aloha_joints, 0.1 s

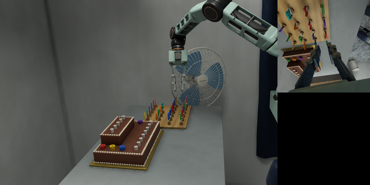R joints 7 50 -45 78 48 89 23, 505 -209 183, -4 42 -91, -99 -14 -2, 24. Torso joints 441. Base. Camera 302 1108 539, 29 -92 -27, -96 -28 -8
[0.126, 0.866, -0.786, 1.369, 0.830, 1.545, 0.402, 0.17, 0.441, 0.000, 0.000, 0.000]

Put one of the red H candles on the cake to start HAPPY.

[0.246, 1.014, -0.783, 1.161, 0.924, 1.616, 0.507, 0.17, 0.442, 0.000, 0.000, 0.000]
